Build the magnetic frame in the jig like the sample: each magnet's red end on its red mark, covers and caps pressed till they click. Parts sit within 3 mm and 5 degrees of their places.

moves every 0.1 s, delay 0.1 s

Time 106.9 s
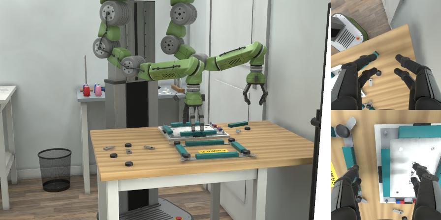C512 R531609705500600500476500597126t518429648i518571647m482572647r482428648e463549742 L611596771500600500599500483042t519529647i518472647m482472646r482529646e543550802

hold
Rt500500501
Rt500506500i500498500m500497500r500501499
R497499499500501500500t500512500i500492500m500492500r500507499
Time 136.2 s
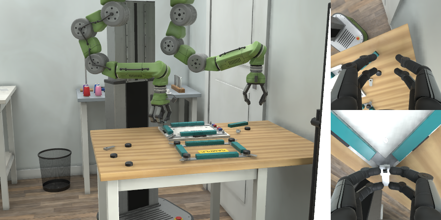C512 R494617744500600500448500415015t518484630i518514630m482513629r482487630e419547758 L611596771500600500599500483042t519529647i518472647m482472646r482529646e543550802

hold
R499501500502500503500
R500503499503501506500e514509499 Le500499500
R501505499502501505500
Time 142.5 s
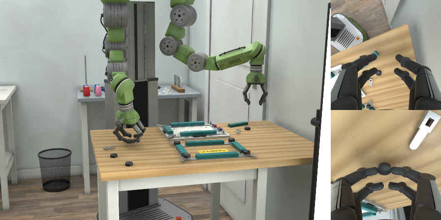C512 R466619680509596526405500533024t518478630i518518630m482513629r482487629e445556739 L611596771500600500599500483042t519529647i518472647m482472646r482529646e542549802

R538484539500472500500t500502500i500497499m500501501r500499501
R540489546501468500500t500503499
R536494551501467500500t500504498i500495498m500498499r500502499
R530498554501466499500t500504498i500494497m500497498r500503498
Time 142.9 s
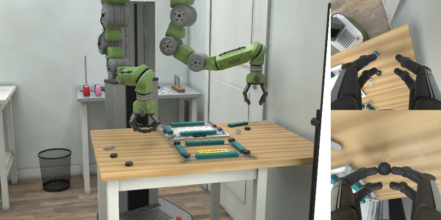C512 R481612695498596527400499495024t518477631i518518630m482515630r482485630e446552747 L611596771500600500599500483042t519529647i518472647m482472646r482529646e542549802

R524500557501466499500t500504498i500493497m500496498r500504498
R519500559501467499500t500505498i500492496m500496498r500504498
R513501562501467499500
R508502561501468499500t500507498i500491497m500497499r500503499
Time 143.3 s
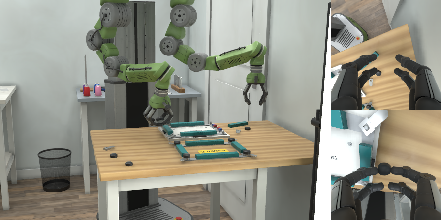C512 R492611719485596522415499447023t518478630i518517630m482511628r482488628e442550754 L611596771500600500599500483042t519529647i518472647m482472646r482529646e542549802

R503504554502472500500t500506498i500492497m500498500r500502500
R500505543502479500500i500493498m500500501r500500501
R499506526501488499500t500504499i500494498m500502502r500498502
R499508511501495499500i500495499m500503502r500497502
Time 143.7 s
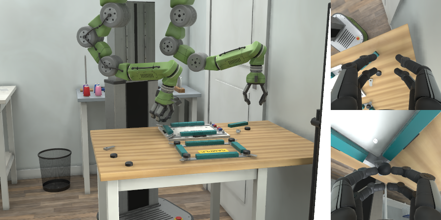C512 R494612742477596515444499417023t518478631i518517630m482509627r482491627e435550756 L611596771500600500599500483042t519529647i518472647m482472646r482529646e543549802

R499507504t500503499m500503502r500497502
R499504502i500496498m500503501r500497501
Rt500502499i500496498
R499500500
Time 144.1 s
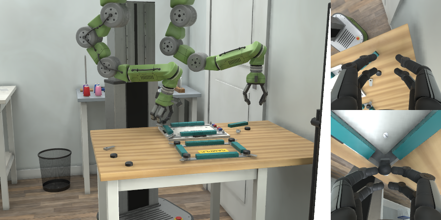C512 R494615745477596514448500415024t518478631i518518631m482512630r482488630e434551756 L611596771500600500599500483042t519529647i518472647m482472646r482529646e542549802

hold
Rm500501501
Ri500497499r500499501
R499501500
R499502499
R500504499
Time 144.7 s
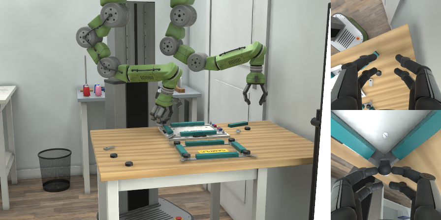C512 R494615744477596515447500415024t518478631i518518631m482514630r482486630e434551756 L611596771500600500599500483042t519529647i518472647m482472646r482529646e542549802

R500504500
R499504500
R499504500
hold
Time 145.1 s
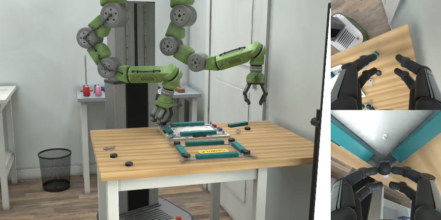C512 R494617744477596515447500415024t518478631i518518631m482514631r482486631e434552756 L611596771500600500599500483042t519529647i518472647m482472646r482529646e542549802

R499501501
Rt500502500
hold
hold
R499501500t500501500i500498500
